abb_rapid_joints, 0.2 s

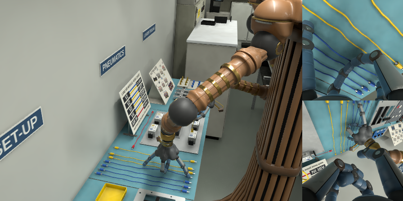R joints -2 -36 -23 141 9 -64 -31, 384 42 289, 52 53 -67, 47 48 74, 0, tips 0 23 142, 30 0 179, 0 -22 106, -30 0 179. L joints 49 66 -138 100 -130 54 -20, 471 221 23, 0 0 -100, -10 -99 0, 0, tips 0 7 163, 129 0 171, 0 -8 162, -129 0 171. Torso joints 655. Base. Camera 252 1447 1071, 22 -87 -44, -97 -26 2
T_ROB_R: MoveAbsJ [-1.7,-36.3,-22.9,141.2,9.4,-64.4,-30.8], vmax, fine, tool0;
T_ROB_R: g_MoveTo 0.0;
T_ROB_R: Set_thumb [0.0,23.0,142.5];
T_ROB_R: Set_index [30.2,0.4,179.4];
T_ROB_R: Set_middle [0.0,-21.8,105.5];
T_ROB_R: Set_ring [-29.8,0.3,179.0];
T_ROB_L: MoveAbsJ [48.6,66.1,-137.8,100.4,-130.3,53.6,-19.7], vmax, fine, tool0;
T_ROB_L: g_MoveTo 0.0;
T_ROB_L: Set_thumb [0.0,7.0,162.8];
T_ROB_L: Set_index [128.6,0.1,170.9];
T_ROB_L: Set_middle [0.1,-7.7,162.4];
T_ROB_L: Set_ring [-128.8,0.1,170.7];
Set_torso [654.8];
Set_base [0.0,0.0,0.0];

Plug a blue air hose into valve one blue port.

T_ROB_R: MoveAbsJ [-1.7,-36.4,-22.8,141.3,9.4,-64.4,-30.8], vmax, fine, tool0;
T_ROB_R: Set_thumb [0.0,36.9,118.6];
T_ROB_R: Set_index [30.3,0.3,179.3];
T_ROB_R: Set_middle [0.0,-24.6,109.7];
T_ROB_R: Set_ring [-29.0,0.9,179.2];
T_ROB_L: MoveAbsJ [49.0,69.1,-136.8,104.4,-128.9,55.2,-19.5], vmax, fine, tool0;
T_ROB_L: Set_thumb [0.0,-12.6,144.4];
T_ROB_L: Set_index [123.4,0.1,173.8];
T_ROB_L: Set_middle [0.1,21.6,132.4];
T_ROB_L: Set_ring [-122.1,0.1,174.9];
Set_base [-0.1,0.0,0.0];
